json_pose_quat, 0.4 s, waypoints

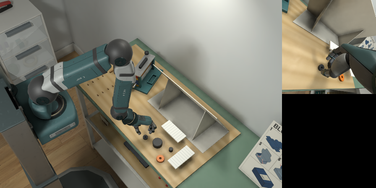R 416 -162 65, -3 -9 -100, 95 -32 0, 37, tips 15 21 125, 21 73 125, 4 73 126. Base. Camera -62 -895 1467, 33 52 -78, 83 -56 -2
{"arm": {"position": [0.416, -0.162, 0.065], "rotation": [0.026, 0.813, 0.580, -0.038], "gripper": 0.037, "thumb": [0.015, 0.021, 0.125], "index": [0.021, 0.073, 0.125], "middle": [0.004, 0.073, 0.126]}, "base": [0.000, 0.000, 0.000]}

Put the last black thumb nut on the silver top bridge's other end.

{"arm": {"position": [0.415, -0.166, 0.024], "rotation": [0.026, 0.816, 0.577, -0.039], "index": [0.021, 0.072, 0.125]}}
